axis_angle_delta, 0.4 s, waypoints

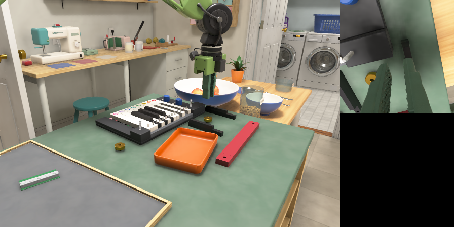R 980 244 893, 0 0 -100, 59 81 0, 18. Camera 910 -560 1158, -6 93 -37, 100 7 1

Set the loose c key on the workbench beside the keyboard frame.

position: -11.3 -0.5 0.9; rotation: -0.08 1.00 -0.02 0.2
